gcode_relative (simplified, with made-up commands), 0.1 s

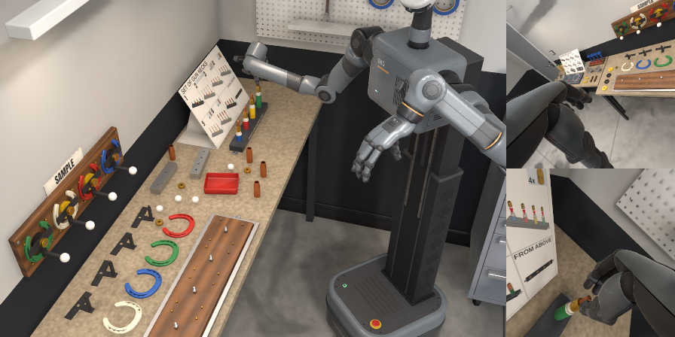R 246 -756 1029, 1 -1 -100, -59 -81 0, 20, tips 16 30 124, 25 65 124, 6 66 124, -13 42 62. L 472 381 1430, 0 0 -100, -100 0 0, 96, tips 17 13 122, 29 -106 123, 6 -107 125, -18 -107 121. Base. Camera 1217 1259 2318, -33 -71 -63, -90 44 -3

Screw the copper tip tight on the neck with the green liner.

T1 G91 G1 X0.7 Y-0.1 Z-0.1 A0.1 B0.0 C11.8 S18.9
T1 M100 (ring) 0.1 -0.3 1.0
